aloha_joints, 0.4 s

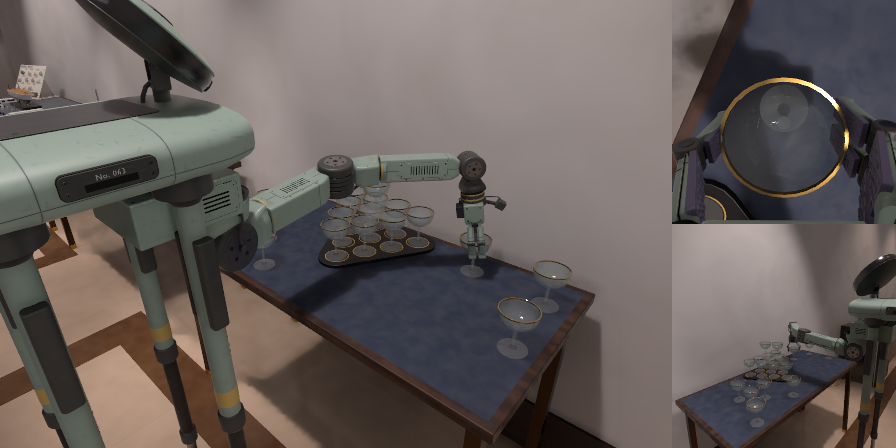R joints -8 97 94 54 80 81 15, 883 -257 87, 9 -15 -98, -87 -49 0, 88. Torso joints 584. Base. Camera -186 -748 714, 64 63 -44, 69 -72 -3
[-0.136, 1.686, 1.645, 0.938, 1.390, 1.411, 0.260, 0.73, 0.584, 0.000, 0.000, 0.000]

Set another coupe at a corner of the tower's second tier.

[-0.136, 1.705, 1.636, 0.933, 1.381, 1.430, 0.263, 0.66, 0.584, 0.000, 0.000, 0.000]
